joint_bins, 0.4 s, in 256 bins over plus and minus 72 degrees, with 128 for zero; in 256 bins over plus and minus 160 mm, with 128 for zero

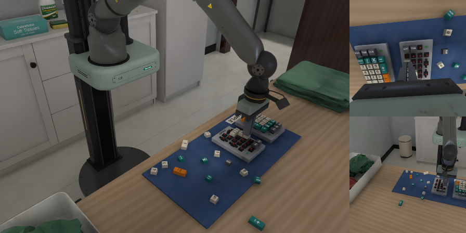R joints -4 53 8 80 -8 48 14, 647 96 56, 0 0 -100, 1 -100 0, 3. Torso joints 522. Base. Camera 978 -572 596, -57 59 -57, 70 71 2

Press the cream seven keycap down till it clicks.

128 129 128 128 128 127 128 1 128 128 128 128
